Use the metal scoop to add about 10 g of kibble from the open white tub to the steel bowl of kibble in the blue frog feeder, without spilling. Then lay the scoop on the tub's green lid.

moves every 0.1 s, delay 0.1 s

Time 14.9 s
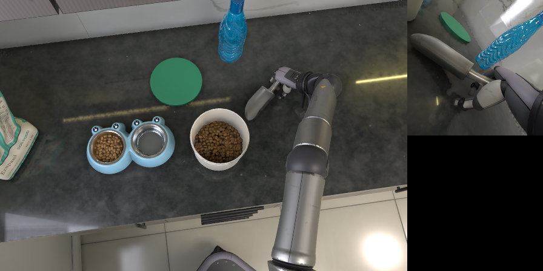C573 R559763365482598510427480565012t523505604i515527588m505531555r493528558e559693287

Rt490502500i500499496
Rt489502500i501498495m500503498r500501501
Rt489502500i501498496m500503499
Rt489501500m500504499
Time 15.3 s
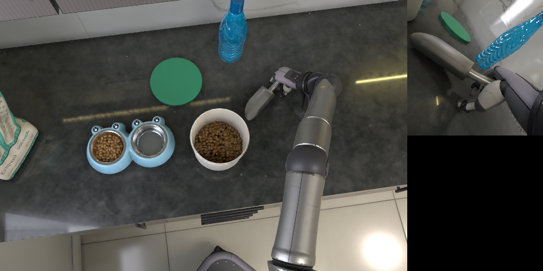C573 R559763365482598510427480565008t513508604i516525583m505531555r493529559e559693287

Rt490500500i501500500m500504500
Rt492500499r500501499
hold
hold
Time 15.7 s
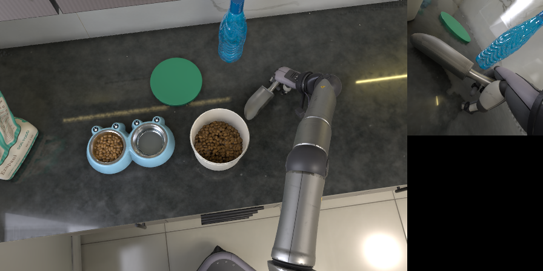C573 R559763365482598510427480565008t507509604i517526584m505532557r493530558e559693287

hold
R500497499
R500495499
R499494499t513497501m500502497
Rt513497501m500501495
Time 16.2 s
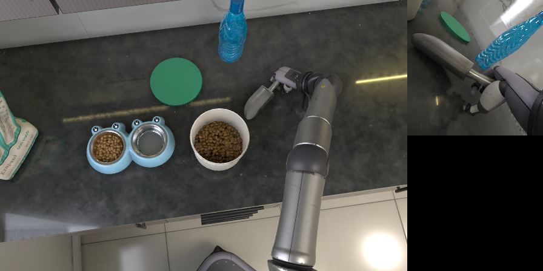C573 R560762366481598510427479565008t504508603i517526584m505532557r493530558e559692287

R499497498t513498500m499501494
Rt512499500
Rt511499500r500501499
Rt504500500i499500497m500503498
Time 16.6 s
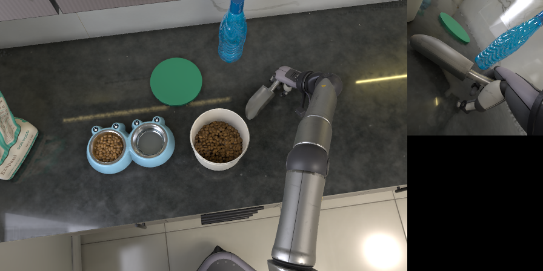C573 R559762365481598510427479565010t522506604i517526583m504531554r493530558e559692287

Rt511500499i499499496m501504500r499502499
Rt510500498i498499495m501505501
Rt510499498i498498495m501505501
Rt510500498i497498494r500501499
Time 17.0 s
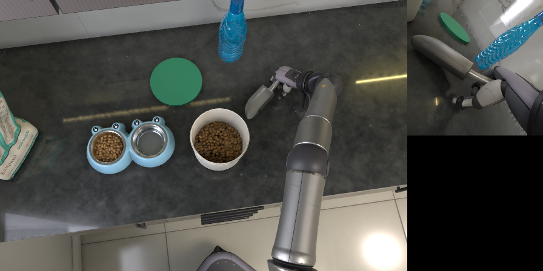C573 R559762365481598510427479565011t534505603i515525579m505533556r492532557e559692287

Rt509500498i498498494r500502499
Rt509500497m500502497
Rt509501497i500498498m499502496
Rt509501497i500499499m498501494
